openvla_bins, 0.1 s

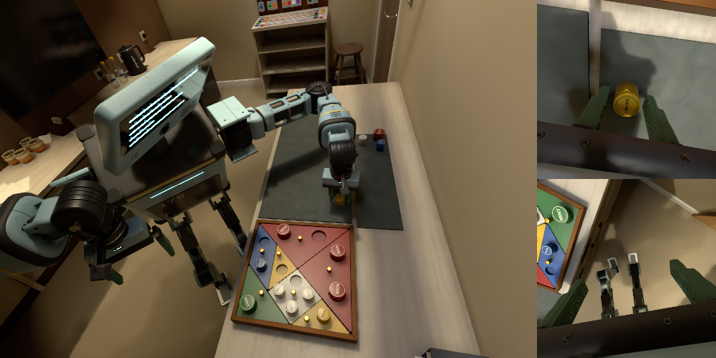R -278 191 583, 17 69 71, -86 45 -23, 110. L 249 67 904, 17 69 70, -94 -10 32, 46. Base. Camera 767, -17 -69 -70

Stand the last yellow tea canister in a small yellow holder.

128 128 128 128 128 128 255 128 129 128 128 128 128 57 128 128 128
